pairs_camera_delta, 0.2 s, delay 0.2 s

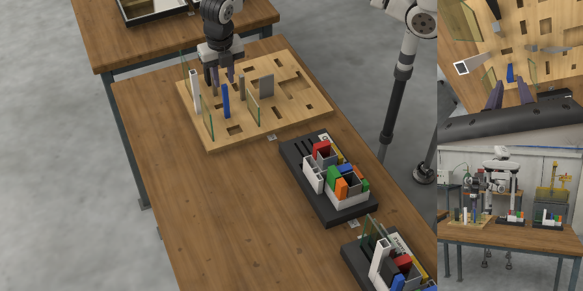R 14 -176 1408, 8 66 74, 94 -30 17, 29. Base. Camera 1071, -8 -66 -74

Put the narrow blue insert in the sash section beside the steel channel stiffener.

position x=+1 y=+9 z=+9 rotation rx=+0.0 ry=-0.1 rz=+0.1 | base forward=+0 left=+0 turn_left=+0.0
